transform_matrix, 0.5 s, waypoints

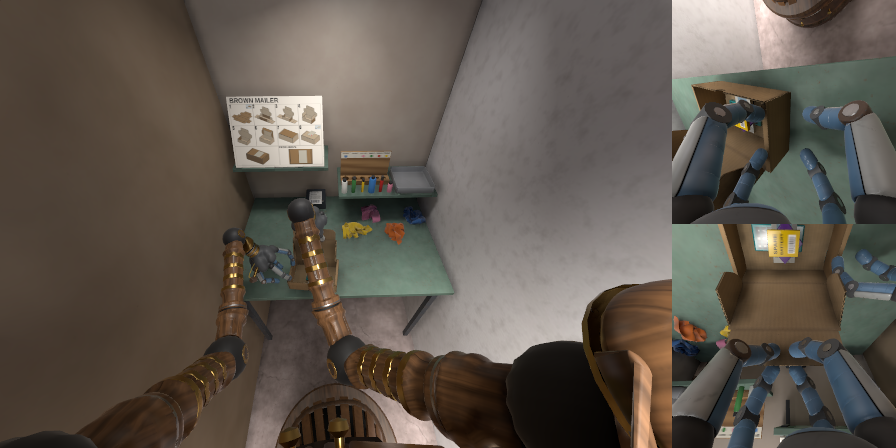R 740 -8 259, 49 -11 -86, 75 56 35, 26, tips 0 -21 179, 24 0 179, 0 24 179, -23 0 179. L 674 147 67, -9 -52 -85, -56 73 -39, 80, tips 0 50 179, 50 -1 179, 1 -50 179, -50 0 179. Base. Head -8 47. Camera 113 -10 974, 67 -10 -74, -14 -99 0
right matrix: -0.442 0.752 0.489 0.740 0.823 0.557 -0.112 -0.008 -0.356 0.353 -0.865 0.259; gripper: 0.026; thumb: 0.000 -0.021 0.179; index: 0.024 0.000 0.179; middle: 0.000 0.024 0.179; ring: -0.023 0.000 0.179
left matrix: -0.823 -0.560 -0.091 0.674 -0.439 0.731 -0.522 0.147 0.359 -0.390 -0.848 0.067; gripper: 0.080; thumb: 0.000 0.050 0.179; index: 0.050 -0.001 0.179; middle: 0.001 -0.050 0.179; ring: -0.050 0.000 0.179
base: 0.000 0.000 0.000
head: -0.145 0.828

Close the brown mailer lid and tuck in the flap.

right matrix: -0.444 0.751 0.488 0.739 0.823 0.558 -0.110 -0.007 -0.355 0.353 -0.866 0.250; gripper: 0.011; thumb: 0.000 -0.013 0.177; index: 0.014 0.000 0.177; middle: 0.000 0.016 0.177; ring: -0.013 0.000 0.176
left matrix: -0.824 -0.561 -0.078 0.673 -0.449 0.731 -0.514 0.148 0.345 -0.388 -0.854 0.059; gripper: 0.065; index: 0.047 0.006 0.179; middle: -0.005 -0.045 0.178; ring: -0.049 0.000 0.179
